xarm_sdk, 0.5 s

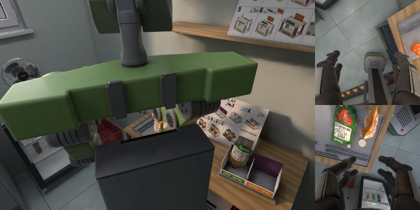R 638 -116 223, 0 0 -100, -75 66 0, 52, tips 18 -34 147, 18 34 147, -18 34 147, -18 -34 147. L 613 171 279, 0 0 -100, 0 -100 0, 126, tips 18 74 147, 18 -74 147, -18 -74 147, -18 74 147. Base. Camera -406 56 931, 82 -20 -54, -27 -96 -5
right.set_servo_cartesian([637.7, -115.9, 222.5, -180.0, 0.1, -131.3])
right.set_gripper_position(349)
right.move_thumb(18.4, -34.0, 146.6)
right.move_index(18.4, 33.7, 146.6)
right.move_middle(-18.4, 33.9, 146.6)
right.move_ring(-18.4, -33.7, 146.8)
left.set_servo_cartesian([612.6, 170.5, 279.4, -179.9, 0.1, 0.0])
left.set_gripper_position(850)
left.move_thumb(18.4, 74.0, 146.6)
left.move_index(18.4, -74.1, 146.5)
left.move_middle(-18.4, -74.1, 146.5)
left.move_ring(-18.4, 74.1, 146.5)
base.move(0.0, 0.0, 0.0)

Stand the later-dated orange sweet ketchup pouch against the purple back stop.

right.set_servo_cartesian([636.5, -112.8, 223.5, -179.8, 0.0, -131.3])
right.set_gripper_position(352)
right.move_thumb(18.4, -33.6, 146.3)
right.move_index(18.4, 34.1, 146.7)
right.move_middle(-18.4, 33.7, 146.7)
right.move_ring(-18.4, -34.2, 147.0)
left.set_servo_cartesian([611.4, 173.7, 279.6, -180.0, 0.1, 0.0])
base.move(1.6, 88.8, -12.6)
